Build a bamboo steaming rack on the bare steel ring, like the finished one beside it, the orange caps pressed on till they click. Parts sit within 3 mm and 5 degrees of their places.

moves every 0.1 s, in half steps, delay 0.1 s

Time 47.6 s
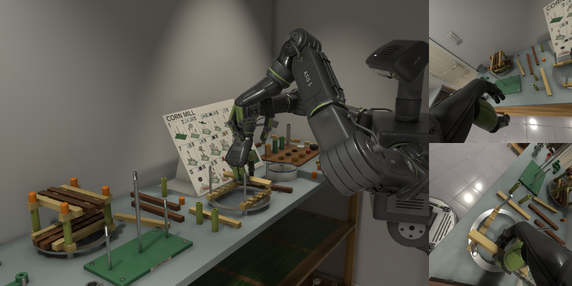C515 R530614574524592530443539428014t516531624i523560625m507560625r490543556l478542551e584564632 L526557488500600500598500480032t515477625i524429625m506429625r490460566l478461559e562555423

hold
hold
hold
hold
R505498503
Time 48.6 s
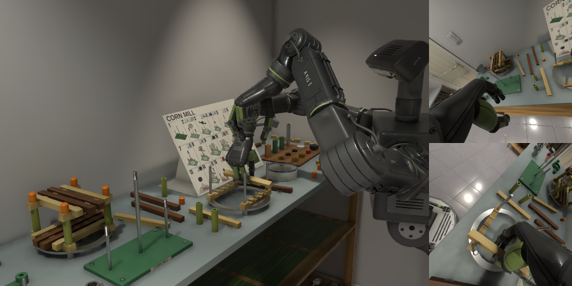C515 R531614574524592530443539428014t516531624i524560626m506560625r490543556l478542551e584564632 L526557488500600500598500480032t515477625i524429625m506429625r490460566l478461559e562555423

R501520496498494500500
R502518498498496500500
R502516502
R503512504
R501510504
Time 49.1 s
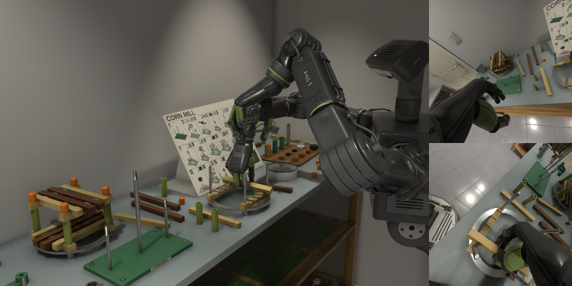C515 R530620573523592530446538425014t516531624i524560626m506560625r490543556l478542551e584567632 L526557488500600500598500480032t515477625i524429625m506429625r490460566l478461559e562555423

R499506504
R500504502
R504502497
hold
R502500500t499509497m500495498
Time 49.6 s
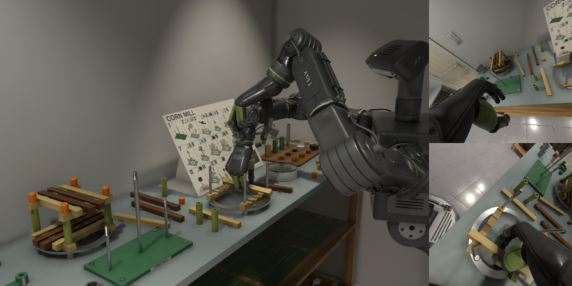C515 R530621573523592531446538425014t516531624i524560626m506559625r490543556l478542551e583568632 L526557488500600500598500480032t515477625i524429625m506429625r490460566l478461559e562555423

R500500502
hold
R502498502
hold
hold
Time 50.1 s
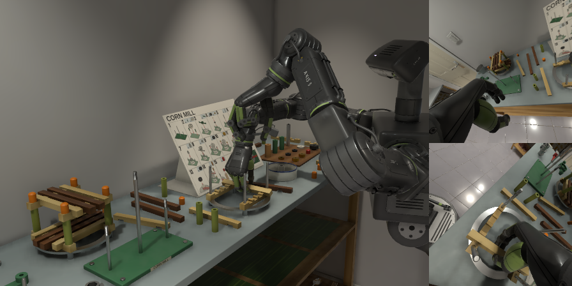C515 R530622573523592531446538425014t515531624i524560625m506560625r490543556l478542551e583568632 L526557488500600500598500480032t515477625i524429625m506429625r490460566l478461559e562555423

R502496500t500505499i500498499m500498499
R500496498498500502500t501500500i500501500m500499500
Rt500498500i500502500m500502500
Rt500496500i500504500m500504500
Rt499494500i500507500m500508500r500499502l500499501
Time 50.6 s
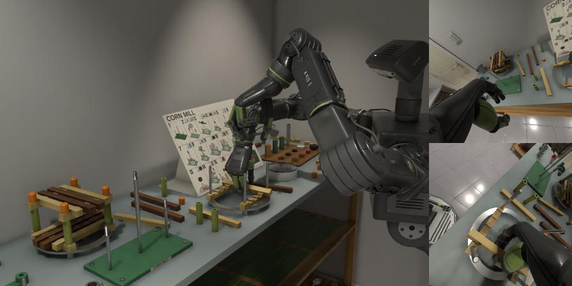C515 R530622573522593530446537425017t516529624i524562625m506561625r490543556l478542551e583568632 L526557488500600500598500480032t515477625i524429625m506429625r490460566l478461559e562555423

R502494500r501497503l501497503
R500484498t500499500r500498506l500499504
R497472496t500501500r500499504l500499503
R497464496t500501500r500500503l500501504
R499464496r500500502l501499504
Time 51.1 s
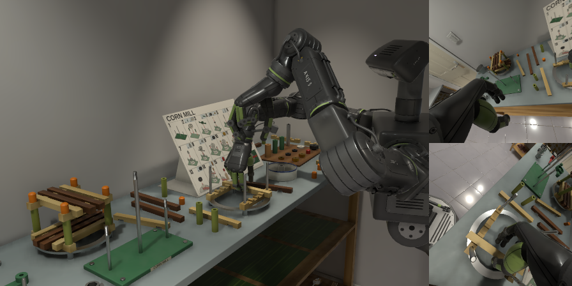C515 R529618572522593530446537425028t515525624i524568626m507568625r490540561l478540555e583567631 L526557488500600500598500480032t515477625i524429625m506429625r490460566l478461559e562555423

R502476498r500500502l501499504
Rr500500502
Rr500500502
R502498502r500500502
Rr500500502
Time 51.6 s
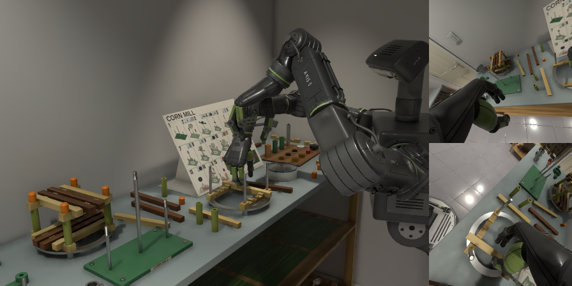C515 R529614572522593530446537425028t515525624i524568626m507568625r490540565l479539559e583565630 L526557488500600500598500480032t515477625i524429625m506429625r490460566l478461559e562555423

hold
R502494502t500498500i500502500m500502500
R505478507496500503500e509486507
R512458516493498505500
R532448542485494510500
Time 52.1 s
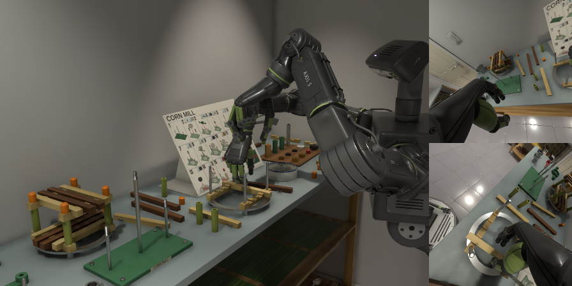C515 R529611573521593528446535424031t515524624i524570626m507570625r490540566l479539559e584564631 L526558488500600500598500480032t515477625i524429625m506429625r490460566l478461559e562555423

R552452570480490515500
R565484592474488518500
R570520598470486518500
R559550581474488514500e615560575
R542562555479490511500e589546546
